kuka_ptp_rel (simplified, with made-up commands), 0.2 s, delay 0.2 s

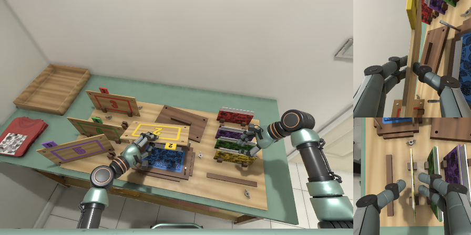R joints 3 28 99 56 -94 20, 445 -270 982, 5 47 -88, 98 -20 -4, 20, tips 0 -19 146, 12 18 147, -12 18 146. L joints -23 -1 110 70 -40 -62, 461 92 1020, 75 -60 -26, -37 -5 -93, 0, tips 0 7 144, 12 -9 146, -12 -9 146. Torso joints 890. Base. Head 0 54. Camera 126 -1 1641, 58 0 -81, 0 -100 0

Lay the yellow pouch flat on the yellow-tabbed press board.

L: PTP_REL {A1 -0.49, A2 0.07, A3 -6.57, A4 15.62, A5 -2.95, A6 -19.58}
